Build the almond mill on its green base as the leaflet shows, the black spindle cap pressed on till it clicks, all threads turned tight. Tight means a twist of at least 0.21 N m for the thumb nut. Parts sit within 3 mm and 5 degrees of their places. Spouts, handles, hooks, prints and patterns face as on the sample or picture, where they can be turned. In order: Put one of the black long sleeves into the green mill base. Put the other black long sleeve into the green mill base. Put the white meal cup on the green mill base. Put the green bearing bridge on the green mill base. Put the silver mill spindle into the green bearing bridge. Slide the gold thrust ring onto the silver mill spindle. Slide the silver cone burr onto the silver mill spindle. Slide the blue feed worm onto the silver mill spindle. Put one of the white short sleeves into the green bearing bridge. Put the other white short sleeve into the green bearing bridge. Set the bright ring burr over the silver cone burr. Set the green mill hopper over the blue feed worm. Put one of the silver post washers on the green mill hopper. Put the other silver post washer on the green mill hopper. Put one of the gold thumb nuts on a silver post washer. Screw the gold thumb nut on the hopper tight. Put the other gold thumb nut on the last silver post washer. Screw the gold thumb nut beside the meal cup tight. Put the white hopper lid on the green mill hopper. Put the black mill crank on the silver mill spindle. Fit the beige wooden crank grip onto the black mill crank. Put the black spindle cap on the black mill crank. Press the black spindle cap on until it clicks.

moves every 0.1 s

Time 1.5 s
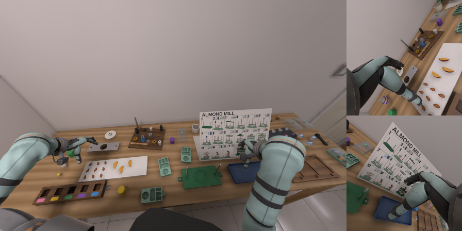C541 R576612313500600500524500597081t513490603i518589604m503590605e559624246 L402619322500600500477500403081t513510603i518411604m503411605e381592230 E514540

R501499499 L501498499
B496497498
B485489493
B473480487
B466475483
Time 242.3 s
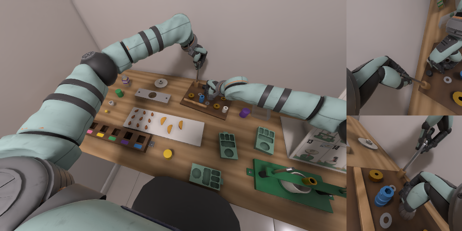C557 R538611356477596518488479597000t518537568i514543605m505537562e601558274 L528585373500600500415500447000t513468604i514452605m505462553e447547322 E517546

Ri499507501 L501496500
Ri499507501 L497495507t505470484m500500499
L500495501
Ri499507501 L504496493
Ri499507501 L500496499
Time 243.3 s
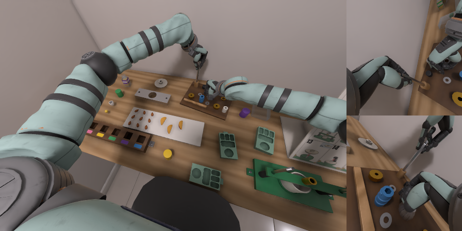C557 R538611356477596518488479597000t518537568i514543605m505537562e601558274 L528584373500600500415500447000t513468604i514452605m505462552e447547322 E517546

L501496500
Ri499507501
Ri499507501
Ri499507501
Ri499507501
Ri499507501
Ri499507501 L500496501
Ri499507501 L498496504
Ri499507501 L497496505
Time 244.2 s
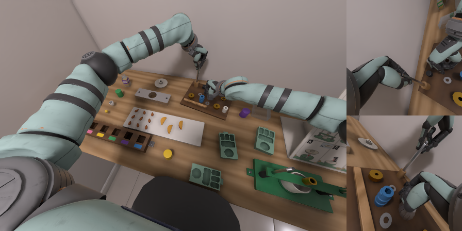C557 R538611356477596518488479597000t518537568i514543605m505537562e601558274 L528584374500600500415500447000t513468604i514452605m505462552e447547322 E517546

Ri499507501 L501496498
Ri499507501 L504496493
Ri498507501 L500497500
Ri498507501 L497496507
L500496501
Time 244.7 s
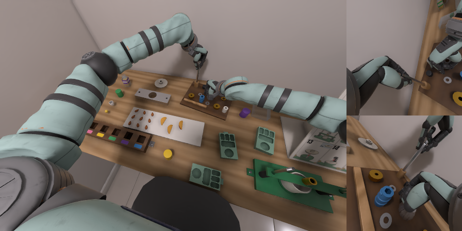C557 R538611356477596518488479597000t518537568i514543605m505537562e601558274 L528584374500600500415500447000t514468604i514452605m505462552e447547322 E517546

L504496493
Ri499507501 L500496499
Ri499507501 L497496507
Ri499507501 L500497501
Ri499507501 L504501493e500497500
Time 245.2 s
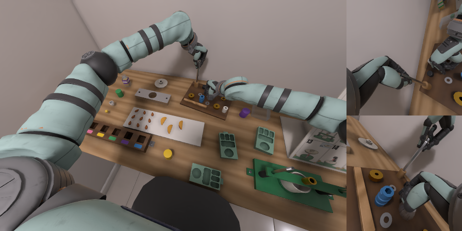C557 R538612356477596518488479597000t518537568i514544606m505537562e601558274 L528583374500600500415500447000t513468604i514453605m505462552e447547322 E517546

Ri499506501 L501501501
Ri499506500 L496500509
Ri499506500 L499501502
Ri499506500 L504501494
Ri499506500 L501500500
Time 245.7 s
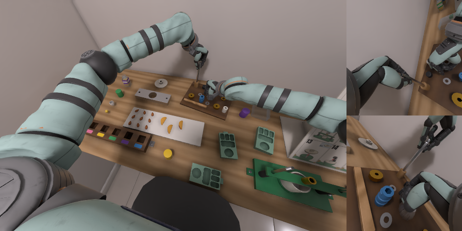C557 R538612356477596518488479597000t518537568i514543605m505537562e601558274 L529584373500600500415500447000t513468604i514453605m505462552e447546323 E517546

Ri499506500 L495500508
Ri499505500 L499500503
Ri499505500 L505499494
Ri499505500 L501499499
Ri499505500 L495500508
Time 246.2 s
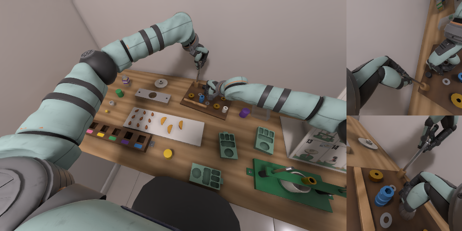C557 R538612356477596518488479597000t518537568i514543605m505537562e601558274 L528583373500600500415500447000t513468604i514453605m505462552e447546323 E517546

Ri499505500 L499500503
Ri499505500 L505500494
Ri499505500 L501499500
Ri499505500 L496499508
Ri499505500 L499500502
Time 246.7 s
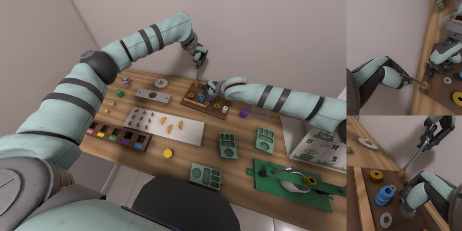C557 R538612356477596518488479597000t518537568i514543605m505537562e601558274 L528583374500600500415500447000t513468604i514453605m505462552e447546323 E517546

Ri499505500 L505500494
Ri499505500 L501500500
Ri499505500 L496500508
Ri499505500 L499500503
Ri499505500 L505500494
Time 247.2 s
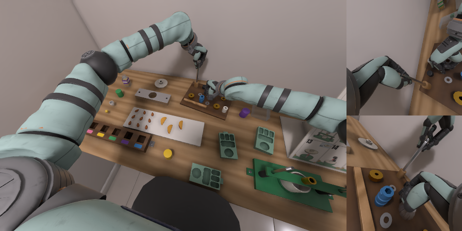C557 R538612356477596518488479597000t518537568i514543605m505537562e601558274 L528583374500600500415500447000t513468604i514453605m505462552e448546322 E517546

Ri499505500 L501499499
Ri499505500 L495499508
Ri499505500 L499500503
Ri499504500 L505500494
Ri499505500 L501500499
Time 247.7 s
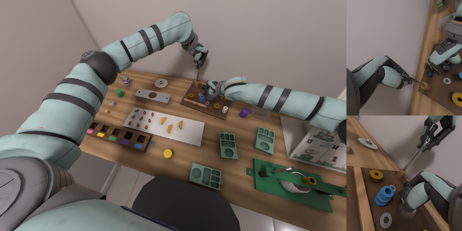C557 R538612356477596518488479597000t518537568i514543605m505537562e601558274 L529583373500600500415500447000t513468604i514453605m505462552e447546322 E517546

Ri499505500 L496500508
Ri499504500 L499500503
Ri499504500 L505500494
L501500500
L496499508
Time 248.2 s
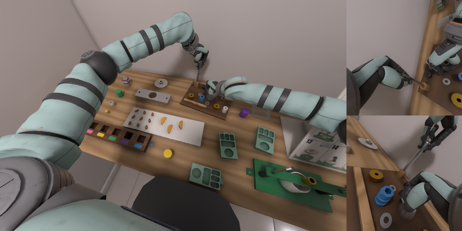C557 R538612356477596518488479597000t518537568i514543605m505537562e601558274 L528583373500600500415500447000t513468604i514453605m505462552e447547322 E517546

Ri499504500 L499500502
Ri499504500 L504500494
L501500500
L496499508
Ri499504500 L500500502
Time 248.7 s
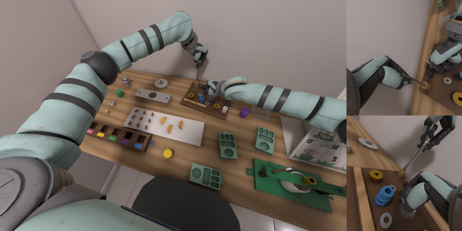C557 R538612356477596518488479597000t518537568i514543605m505537562e601558274 L528583374500600500415500447000t513468604i514453605m505462552e448547322 E517546

Ri499504500 L505500494
L501500499
L495500508
Ri499504500 L499500503
Ri499504500 L505500494e500496500
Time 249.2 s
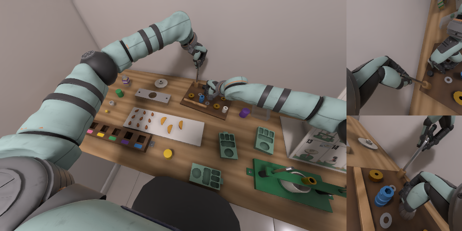C557 R538612356477596518488479597000t518537568i514543605m505537562e601558274 L528583374500600500415500447000t513468604i514453605m505462552e448547322 E517546

L501499499
L495500508
Ri499504500 L499500502
Ri499504500 L505500494
L501500500
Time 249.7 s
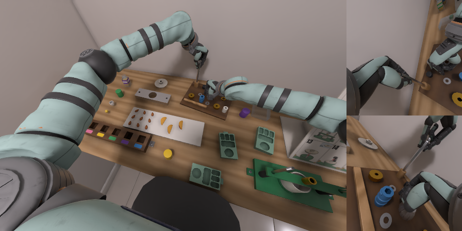C557 R538612356477596518488479597000t518537568i514543605m505537562e601558274 L529583373500600500415500447000t513468604i514453605m505462552e447545322 E517546

L496500508
Ri499504500 L499500502
Ri499504500 L505500494
Ri499504500 L501500500
Ri499504500 L496500508
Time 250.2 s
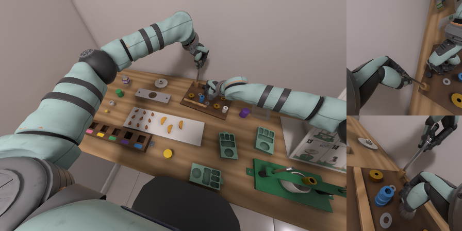C557 R538612356477596518488479597000t518537568i514543605m505537562e601558274 L528583373500600500415500447000t513468604i514453605m505462552e447546322 E517546

Ri499504500 L499500502
Ri499504500 L505500494
L501500500
L495500508
Ri499504500 L497500505
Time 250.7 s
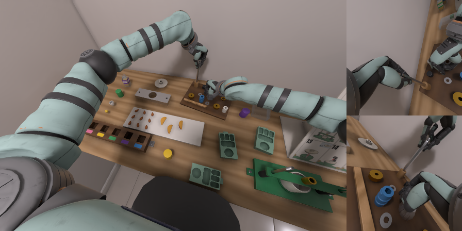C557 R538612356477596518488479597000t518537568i514543605m505537562e601558274 L528583374500600500415500447000t513468604i514453605m505462552e447546322 E517546

Ri499504500 L502500498
Ri499504500
Ri499504500
Ri499504500
Ri499504500
Ri499504500
Ri499504500
Ri499504500
Ri499504500
Ri499504500
Ri499504500 L501499501
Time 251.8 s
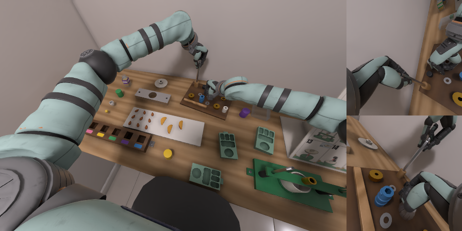C557 R538612356477596518488479597000t518537568i514543605m505537562e601558274 L528583373500600500415500447000t513468604i514453605m505462552e447546322 E517546

Ri499504500
Ri499504500 L500498501
Ri499504500
Ri499504500 L500499501
Ri499504500
Ri499504500
Ri499504500
Ri499504500
Ri499504500
Ri499504500
Ri499504500
R500514498i499504500 L500499501t503473487i506529484
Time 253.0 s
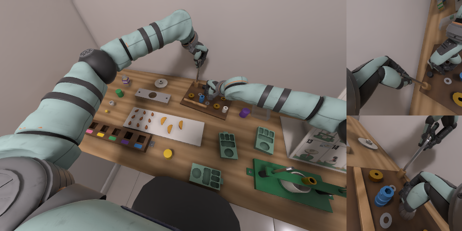C557 R538612356477596518488479597000t518537568i514543605m505537562e601558274 L528582373500600500415500447000t513468604i514453605m505462552e447545322 E517546

R500507499i499504500 L500495501t502477490i505525487
R500499499i499504500 L500491500t501480491i504522489
R500490499i499504500 L500489500t501482493i504520491
R500481499i499504500 L500487498t501483494i503518492
R500473498i500499500 L499486496t501484495i503517493
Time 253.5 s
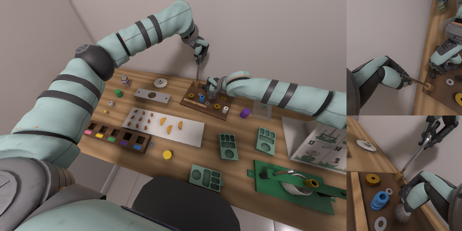C557 R538606355478596516488481597000t518537568i514543605m505537562e601554272 L528577372500600499415500447000t512470605i515453605m505462552e446542320 E517546

R500470496i500498499 L496487494t502485495i503516494
R505466492i500498499e506476497 L487488491500498500500i500515494
R511463487499500499500 L479489488500497500500t505486495i498514494
R520469478497500497500 L473488484500497500500t507487496
R527477469497500497500 L469486482500496500500t508486495i502513494
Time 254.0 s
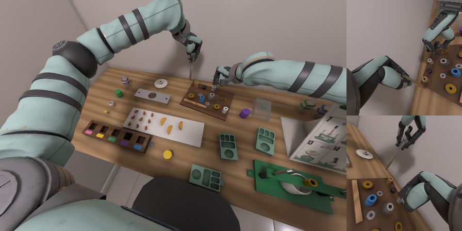C557 R545589348481597514488483598000t518537568i514541604m505537562e608541268 L518571367500600500418500443000t511470605i513453605m505462552e436539320 E517546

R531480465497500497500 L469485482499496500500
R532481465496500497500 L469486482499496500500t503486495i502512495
R531482466496501497500 L469486482499496500500
R531482466496501496500 L468485482499496500500
R531481466496500496500 L468485482499496501500
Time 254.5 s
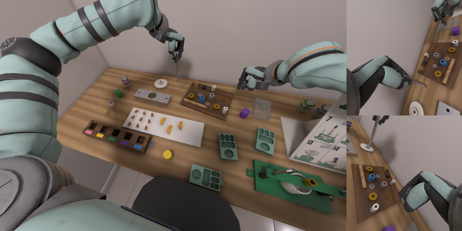C557 R563579329487599509488489599000t518537568i514541604m505537562e622530250 L500563357501600500422501437000t514470605i513453605m505462552e417533314 E517546

R531481465497500496500 L468485482499496501500
R532481465497501496500 L469485482499497500500
R532482466496501497500 L468485482500496500500
R531482466496500497500 L468485482500496501500
R531481466496500496500 L468485482499496501500
